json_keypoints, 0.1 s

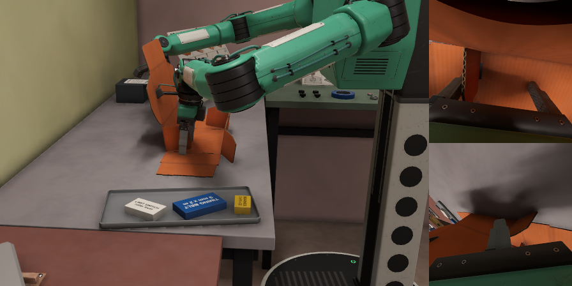R 615 -163 79, -12 65 -75, -28 -75 -60, 0. L 528 68 15, 9 -1 -100, -13 -99 0, 108. Base. Camera 458 1380 465, -1 -95 -32, -100 0 1
{"right": {"points": [628.8, -240.7, 168.7, 617.8, -155.1, 84.8, 612.2, -170.0, 72.7]}, "left": {"points": [517.1, 69.2, 134.9, 519.9, 4.2, 15.4, 536.4, 131.1, 15.4]}, "base": [0.0, 0.0, 0.000]}

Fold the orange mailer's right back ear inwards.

{"right": {"points": [623.6, -238.1, 148.1, 613.7, -151.5, 65.1, 608.2, -166.2, 52.7]}, "left": {"points": [515.1, 69.6, 119.1, 516.3, 4.6, -0.4, 534.6, 131.6, -0.4]}}
